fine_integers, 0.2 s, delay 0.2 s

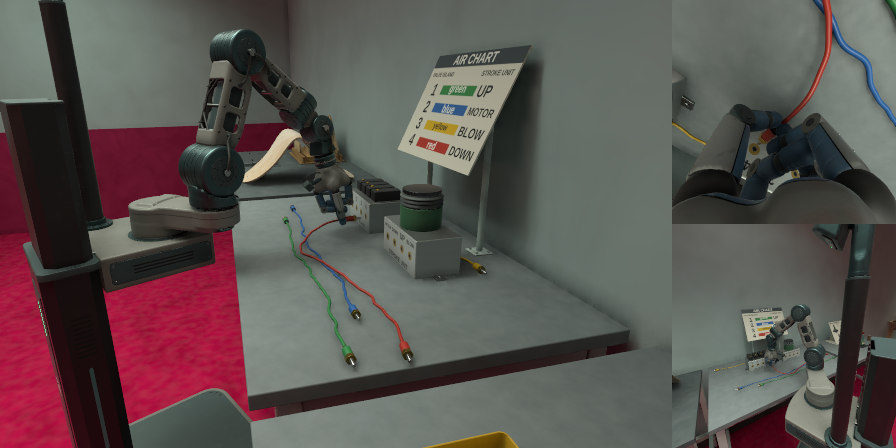R 514 -155 45, 21 -13 -97, 50 87 0, 0, tips 0 -16 156, -15 0 128, 0 -1 148, 23 0 97. Base. Camera -270 -1094 420, 60 74 -31, 77 -63 -1
51404,-15543,4535,7428,28022,-976,0,0,-1642,15625,-1537,0,12804,0,-126,14838,2262,0,9664,0,0,0

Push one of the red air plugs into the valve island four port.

51732,-15557,4598,7439,28010,-971,0,0,750,14017,-1820,0,12456,0,-816,14590,2342,0,9843,7,0,3
